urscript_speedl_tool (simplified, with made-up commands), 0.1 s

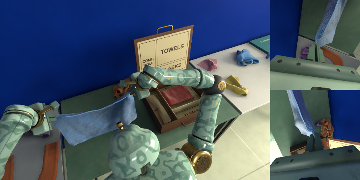R -40 572 487, -38 85 38, -33 -50 80, 4. L -387 573 349, -6 85 52, 33 51 -79, 4. Base. Camera 924, -3 75 66, 100 5 0

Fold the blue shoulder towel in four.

right: speedl(in_tool([-0.021, -0.041, -0.027, 0.00, 0.00, 0.00]), a=5)
right: rq_move(252)
left: speedl(in_tool([0.026, 0.041, -0.028, 0.00, 0.00, 0.00]), a=5)
left: rq_move(251)
set_base([0.000, 0.000, 0.00])
